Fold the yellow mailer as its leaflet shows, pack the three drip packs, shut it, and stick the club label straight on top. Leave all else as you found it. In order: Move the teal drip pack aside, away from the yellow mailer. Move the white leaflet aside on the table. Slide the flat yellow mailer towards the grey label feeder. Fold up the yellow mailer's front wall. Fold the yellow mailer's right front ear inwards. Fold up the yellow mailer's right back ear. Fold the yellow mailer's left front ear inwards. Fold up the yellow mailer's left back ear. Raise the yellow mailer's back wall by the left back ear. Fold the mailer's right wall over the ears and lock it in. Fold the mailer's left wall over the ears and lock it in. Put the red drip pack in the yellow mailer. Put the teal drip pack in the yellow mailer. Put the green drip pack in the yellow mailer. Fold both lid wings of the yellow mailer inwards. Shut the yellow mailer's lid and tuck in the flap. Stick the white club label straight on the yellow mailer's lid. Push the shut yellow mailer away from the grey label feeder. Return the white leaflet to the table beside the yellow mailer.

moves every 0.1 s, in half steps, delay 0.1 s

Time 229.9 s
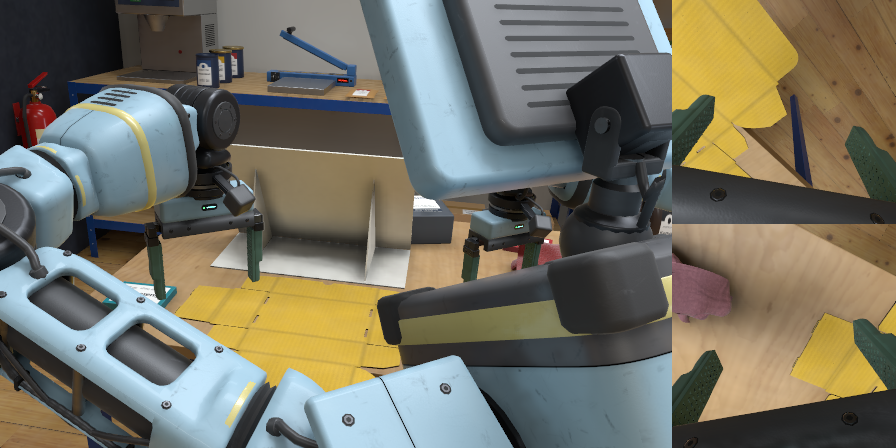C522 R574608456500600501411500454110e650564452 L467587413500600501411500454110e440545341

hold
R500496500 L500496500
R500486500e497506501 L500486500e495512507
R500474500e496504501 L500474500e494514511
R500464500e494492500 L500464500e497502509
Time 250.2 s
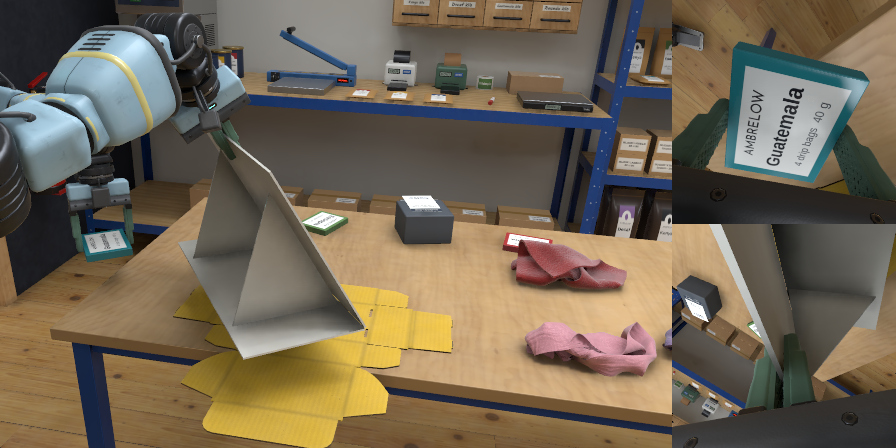C522 R467561471526582552423550461003e421541376 L393622514508599485588500548084e319555554

B500504497
B500506496
B500507495
B500509494
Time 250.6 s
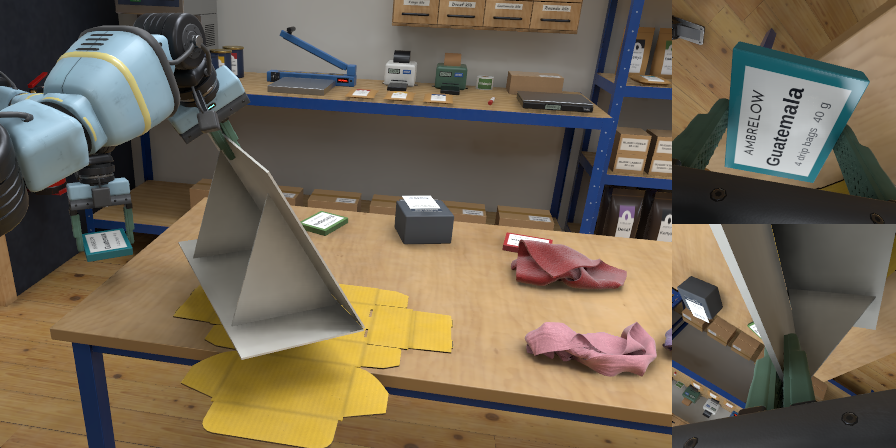C522 R466561471527582551422550462003e419541377 L393622515508599485588500547084e320555556

B500511492
B501512491
B501514491
B501516490
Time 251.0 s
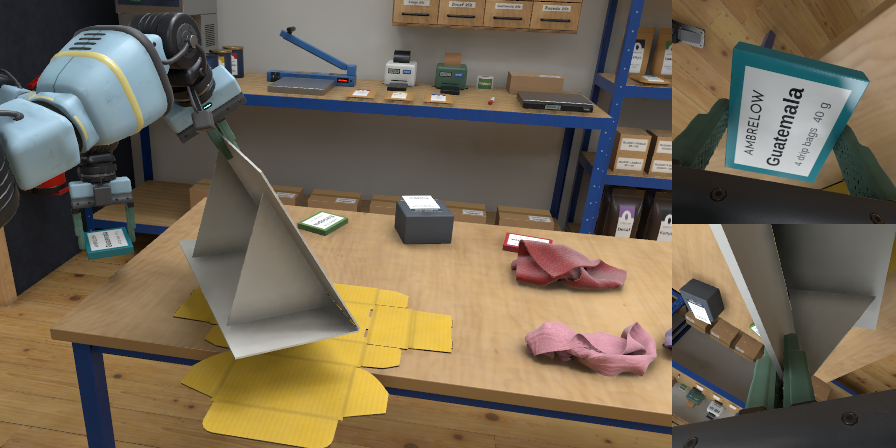C522 R465560471528582551421550464003e416541379 L393621518508599485589500545084e321555560

B500518488
B501519487
B501520486
R500498500 B501521485
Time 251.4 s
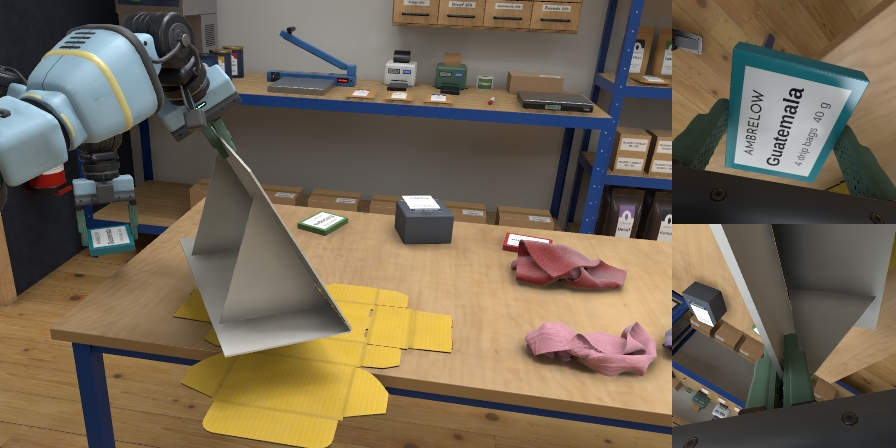C522 R463560472530581549420550467003e411541382 L393621522507599484591500541084e323555567

B501523484
B501525483
B501527482
B502528481
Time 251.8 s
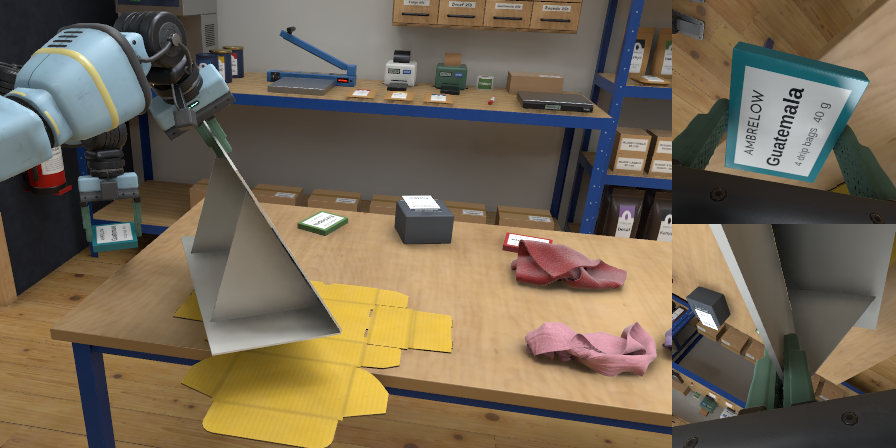C522 R461560474533582548418550471003e404541386 L394621526506599484593500537084e325555575

B502529480
B502530479
B502532478
B502533478
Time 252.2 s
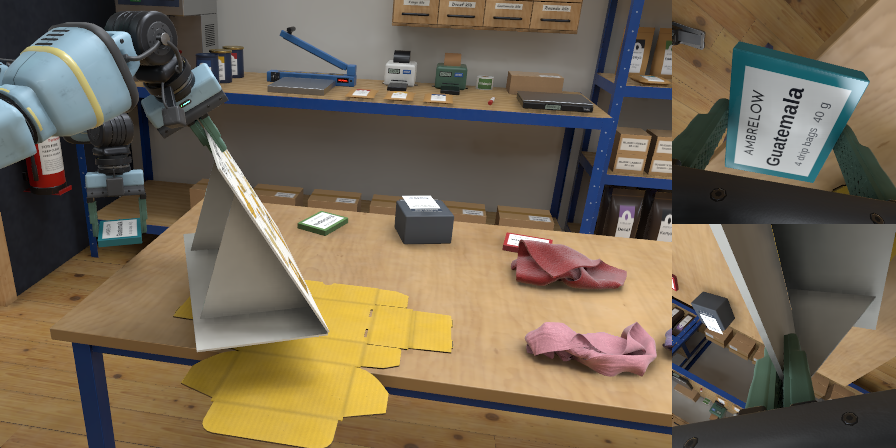C522 R459561476536582546417550476003e396541392 L395622533505599484595500531084e330555586

B501533478
B501534477
B502535475
B503536475
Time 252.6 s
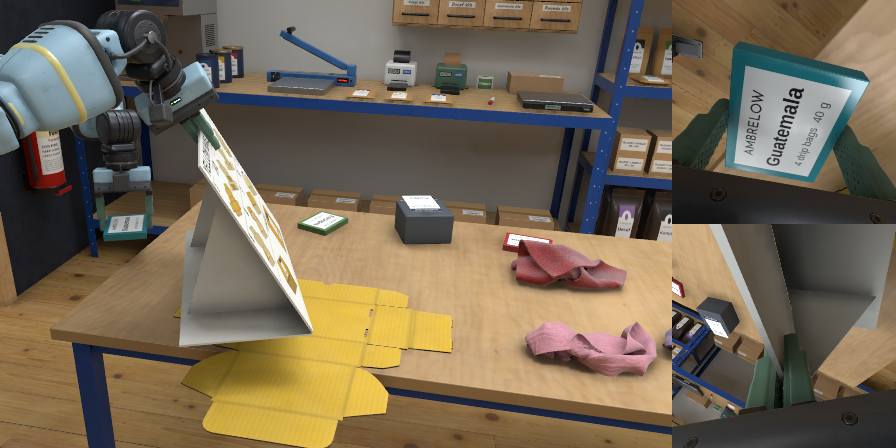C522 R456560478539581543415550482003e387541399 L396621539504599483597500524084e335555597

B502537475
B502538475
B502539473
B502539473
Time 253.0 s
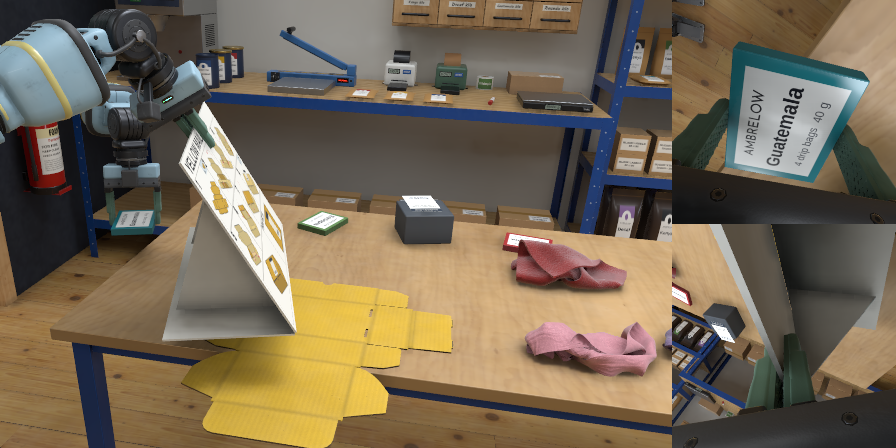C522 R453560481542581540414550489003e379541408 L399621547503599483599500516084e342555609

B502539473
B503539473
B503540473
B503541473
